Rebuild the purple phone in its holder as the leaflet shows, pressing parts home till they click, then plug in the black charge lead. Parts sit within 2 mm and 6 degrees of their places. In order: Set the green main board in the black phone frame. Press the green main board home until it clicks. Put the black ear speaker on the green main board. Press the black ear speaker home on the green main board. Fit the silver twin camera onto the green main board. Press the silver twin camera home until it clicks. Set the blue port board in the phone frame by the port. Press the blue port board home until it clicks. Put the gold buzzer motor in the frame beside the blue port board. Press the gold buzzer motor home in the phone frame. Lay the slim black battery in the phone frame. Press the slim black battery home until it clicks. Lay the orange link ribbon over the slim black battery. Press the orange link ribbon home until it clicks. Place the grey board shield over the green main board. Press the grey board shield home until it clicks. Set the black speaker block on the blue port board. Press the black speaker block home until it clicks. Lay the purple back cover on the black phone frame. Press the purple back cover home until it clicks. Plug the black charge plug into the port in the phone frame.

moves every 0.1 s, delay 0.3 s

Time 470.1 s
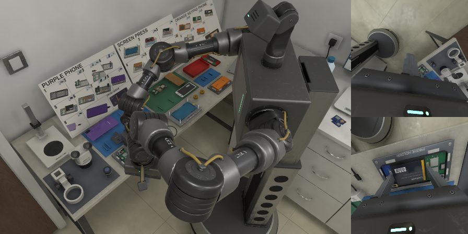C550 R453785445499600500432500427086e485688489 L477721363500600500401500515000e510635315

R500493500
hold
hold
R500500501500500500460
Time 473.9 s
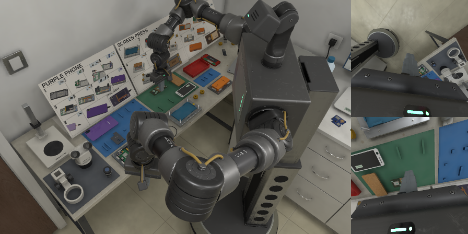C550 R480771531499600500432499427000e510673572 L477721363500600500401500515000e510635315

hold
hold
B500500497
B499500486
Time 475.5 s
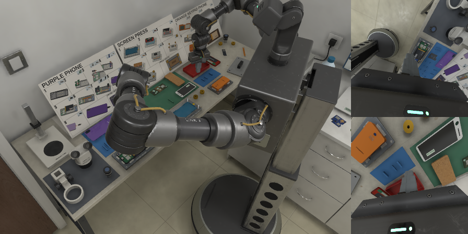C550 R532772569500600500409500459000e575673594 L461721413500600500415500553000e474635353

hold
R498500498 L499501497
hold
R500500500
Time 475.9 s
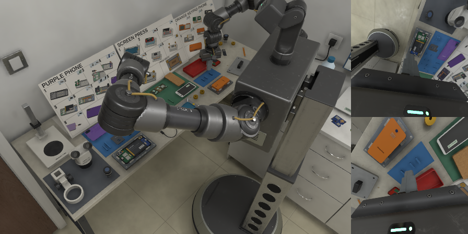C550 R545772573499600500405500468000e593673595 L460721425500600500420500560000e467635366

hold
hold
hold
hold
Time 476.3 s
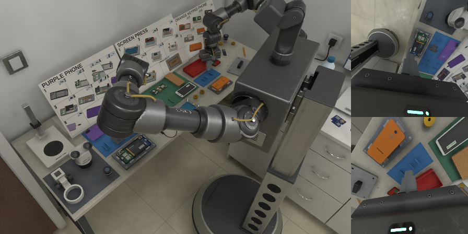C550 R544772573500600500405500467000e593673595 L460721424500600500420500560000e467635365

R509500509500502500520
R520499519500503500500
R533500530500505500500
R539500536500506500500
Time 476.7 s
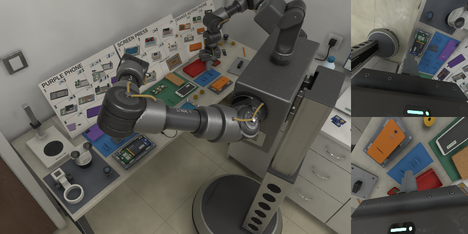C550 R544772573500600500405500467000e593673595 L460721424500600500420500559000e467635365

R542500538500507500500
R541499539500506500500
R541500539500506500500e543498498
R541500539500507500500
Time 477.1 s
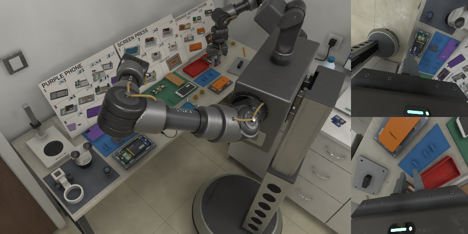C550 R557772586500600500403500474020e606674597 L460721424500600500420500559000e467635365

R542500539500507500500
R543500539500507500500
R542500539500506500500
R541500539501506499500
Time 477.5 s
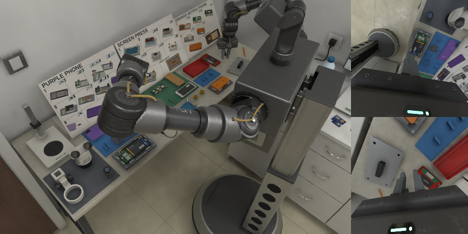C550 R570771600500600500402500482020e624674597 L460721424500600500420500559000e467635365

R541499539501507499500
R540500538500507499500
R541500539500507500500
R540502538501506500500
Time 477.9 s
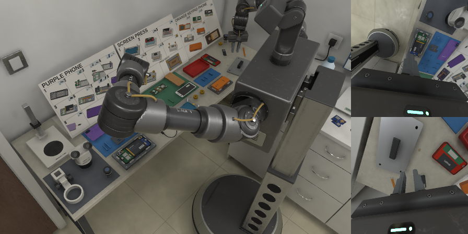C550 R587772616500600500400500491020e637675595 L460721424500600500420500559000e467635365

R531509529501505500500
R519517518
R508524508
R502526503
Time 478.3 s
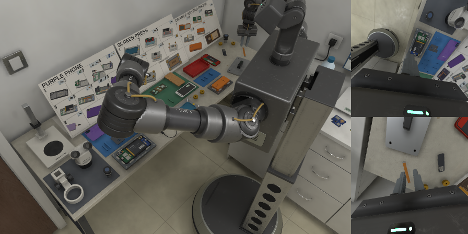C550 R605772634500600500400500501020e643677594 L460721424500600500420500559000e467635365

R501518500
R500507499500501500500
hold
hold
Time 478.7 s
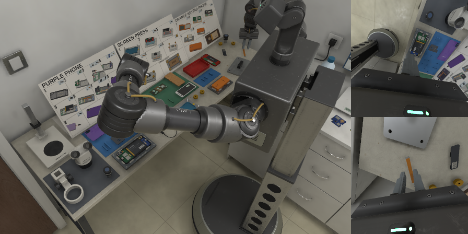C550 R608780637500600500400500502020e640680594 L460721424500600500420500559000e467635365

hold
R499506505
R499512510
R500516510
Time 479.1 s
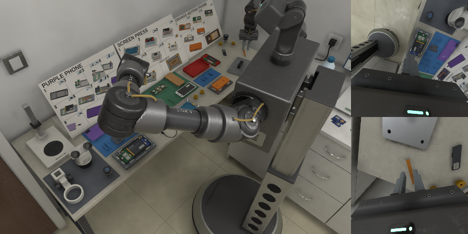C550 R608782637500600500400500503020e639680594 L460721424500600500420500559000e467635365

R499515507
R500512503
R500507501501499500500
R501503500
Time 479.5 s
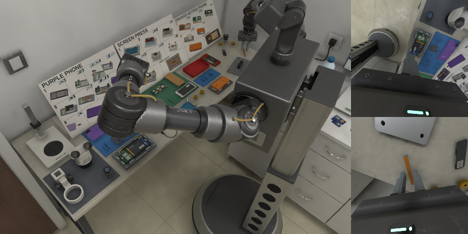C550 R607786640500600500400500503020e635682595 L460721424500600500420500559000e467635365

hold
R500500500
R500500500500501500480
hold
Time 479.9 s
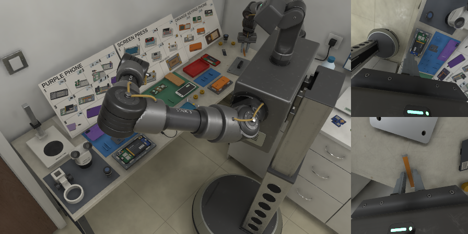C550 R608789640500600500400500502020e633684596 L460721424500600500420500559000e467635365

R500500499500500500500
hold
hold
hold
R500499500
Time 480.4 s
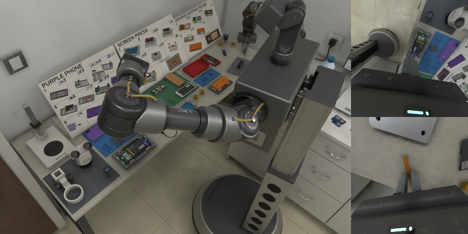C550 R607790640500600500400500503010e633684596 L460721424500600500420500559000e467635365

R500495500
R500490500
R500485500
R500484500
R500490500
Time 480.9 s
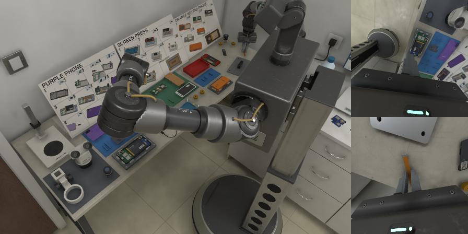C550 R607788640500600500400500503010e633684596 L460721424500600500420500559000e467635365

R500496500
hold
hold
R500487499
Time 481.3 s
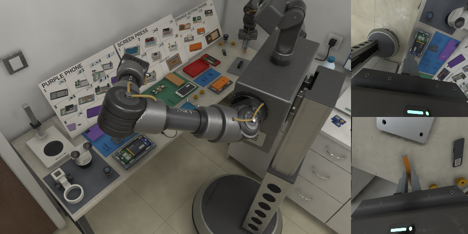C550 R608784640500600500400500503010e635682595 L460721424500600500420500559000e467635365

R498473497
R489468488
R478473477
R468484467
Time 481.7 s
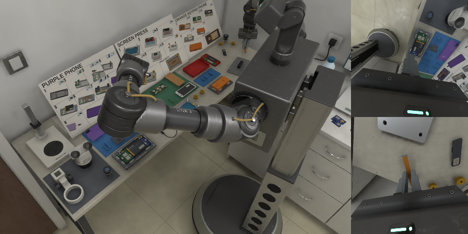C550 R607781640500600500400500503010e636681595 L460721424500600500420500559000e467635365

R462494463e497495502
R460500460e490495503
R461500460
R460500459
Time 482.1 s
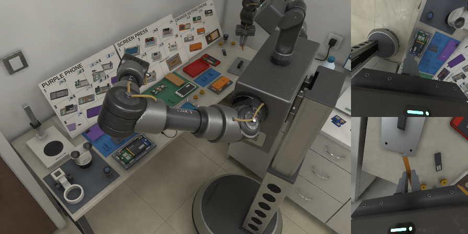C550 R598771630500600501400500503010e641677594 L460721424500600500420500559000e467635365

R461500459
R460500459
R460500460
R461500460e465498505 Le500500500
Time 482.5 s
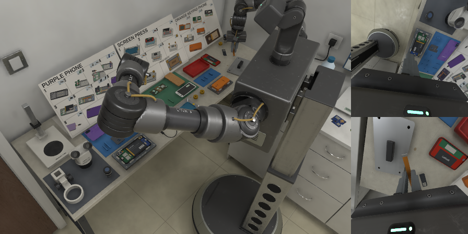C550 R583771614500600501400500503010e635676595 L460721424500600500420500559000e467635365

R461500460e462498503
R461500460e460498503
R462500461
R467500466
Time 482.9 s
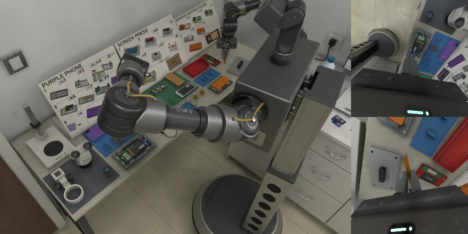C550 R568771597500600500400500503010e624676597 L460721424500600500420500559000e467635365

R475500474
R486500486
hold
R500500499
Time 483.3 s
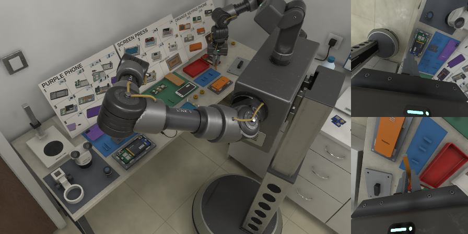C550 R555771584500600500400500503010e608676597 L460721424500600500420500559000e467635365

hold
hold
B500500503
B502500512
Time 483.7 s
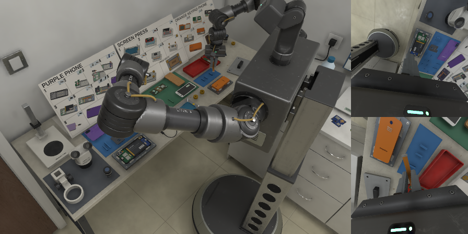C550 R552772580500600500400500503010e603676597 L460721424500600500420500559000e467635365

B504500525
R499499500 L499500499 B505500539
R498499499 L499501498 B506500551
R498499498 B508500561
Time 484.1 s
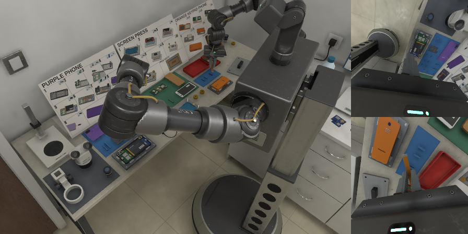C550 R549772579500600500400500501010e601676597 L460721421500600500418500558000e468635364

L500500498 B509501569
R499500500 B510501575
R499500500 L500500499 B511501577
B511501579
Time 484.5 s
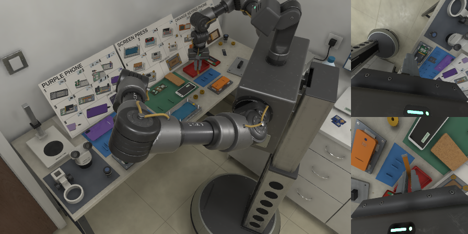C550 R524771571500600500401500485010e577676597 L462721401500600500410500545000e477635348

B510501577
B510501573
B509501567
B508501558
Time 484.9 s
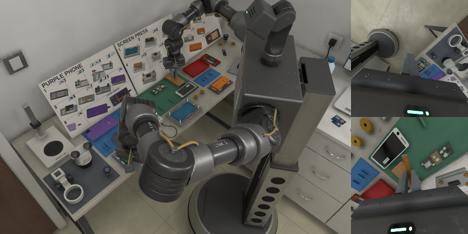C550 R495772556500600500406500466010e538676590 L468721377500600500403500526000e496635325

R501500501 B506500547
B505500536
L500499501 B503500523
R501500501 L500499502 B502500510
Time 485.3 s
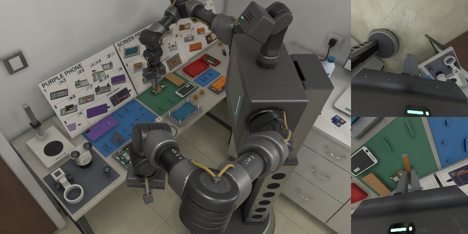C550 R469771533500600500415500447010e505676577 L480721352500600500400500505000e517635309

R501500502
L500500502
R501500501
hold
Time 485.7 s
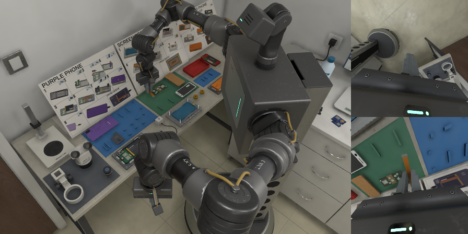C550 R463771526500600500419500442010e494676571 L484721346500600500400500499000e526635304

L500500499
hold
hold
hold
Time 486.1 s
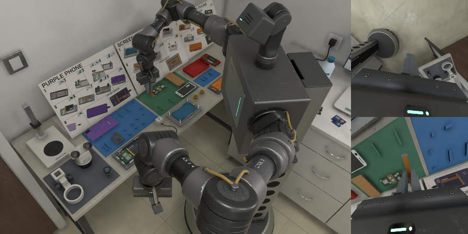C550 R463771527500600500419500442010e494676571 L484721347500600500400500499000e525635304

R498500485500507500500
R496500468500515500500
R494500452500521500500
R493501444500525500500
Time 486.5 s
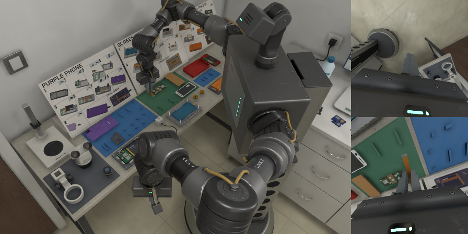C550 R463771526500600500418500443010e494676571 L484721347500600500400500499000e525635304

R493503441500526500500
R493505441500527500500e468505452
R493507441499527500500e471507450
R492507441500527500500e473502446
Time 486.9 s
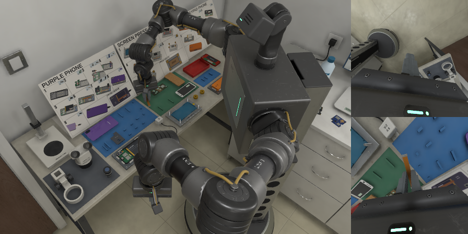C550 R461772507500600500405500470010e485678560 L484721346500600500400500499000e525635304

R493507441500528500500e476502443
R493507440500528501500e481505445
R493507440499528501500e485511445
R493509442500527500500
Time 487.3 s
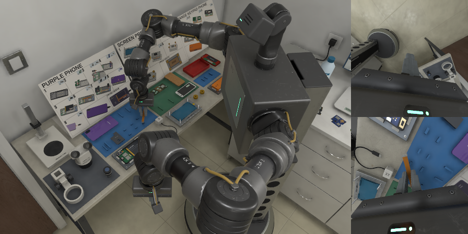C550 R459774487500600500400500501010e473680540 L484721347500600500400500499000e525635304

R493507442500527500500
R493507443500526501500e495504441
R495508452499522501500e497501449
R495506465499516501500
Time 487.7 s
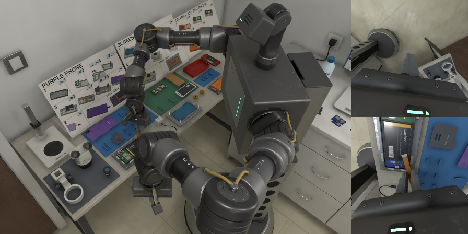C550 R457778460501600500410500543010e467684517 L484721347500600500400500499000e525635304

R498504482499509500500
R499501494
hold
hold
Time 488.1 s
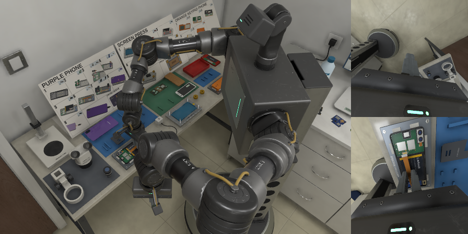C550 R455781442500600500425500566010e467686497 L484721346500600500400500499000e525635304

R501500500
R501503500
R501508502501501500500
R501510504
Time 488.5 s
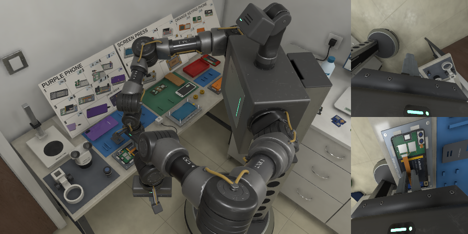C550 R455781442500600500426500567010e467686495 L484721347500600500400500499000e525635304

R501509503
R500506502
hold
R500501500500500501510
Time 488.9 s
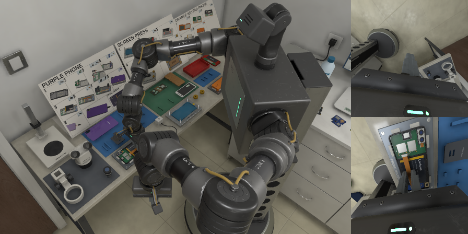C550 R455784442500600500427500568010e467688495 L484721347500600500400500499000e525635304

R500500500500500500506
hold
R500500500500500500500
R500498500
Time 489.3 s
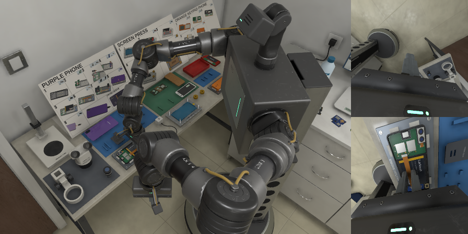C550 R455785443499600500427499568017e467689495 L484721346500600500400500499000e525635304

R500494500
R500493500
hold
hold
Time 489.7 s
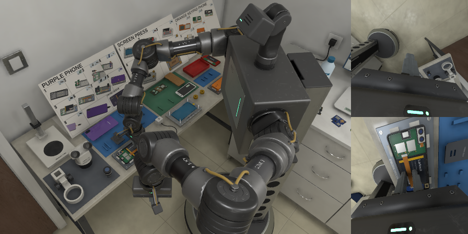C550 R455785443500600500427500568016e467689495 L484721346500600500400500499000e525635304

hold
R500501500500500500484
R501502500
R501504500
R501506500
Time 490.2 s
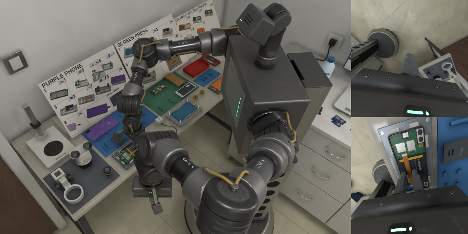C550 R455783443500600500427499568016e467688496 L484721346500600500400500499000e525635304

R500507500
R500507500
R500510500
R500512501
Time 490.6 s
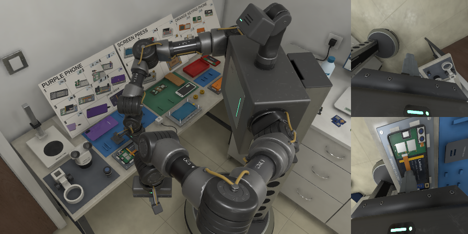C550 R456784442500600500427499568000e467689495 L484721347500600500400500499000e525635304

R500512501
hold
hold
R497498502
R492486506500500499540
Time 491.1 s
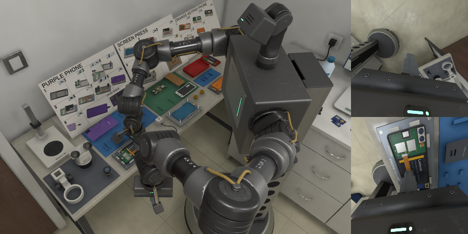C550 R455785442499600500427499568000e467689495 L485721347500600500400500499000e525635304

R475483516499500500540
R461488525499500500540
R452496532500500500540e500491509
R451498531500500500540e500493502
